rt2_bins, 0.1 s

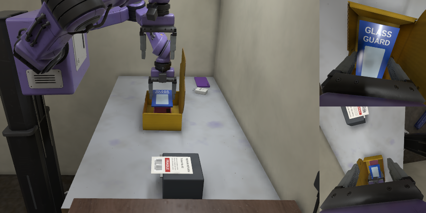R 406 -165 335, 0 0 -100, -100 9 0, 80. L 442 53 98, 0 1 -100, 100 -9 0, 87. Base. Camera 347 -992 548, 7 90 -43, 100 -8 1

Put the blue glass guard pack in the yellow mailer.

0 128 128 128 128 128 128 37 128 128 117 128 128 128 24 128 128 128
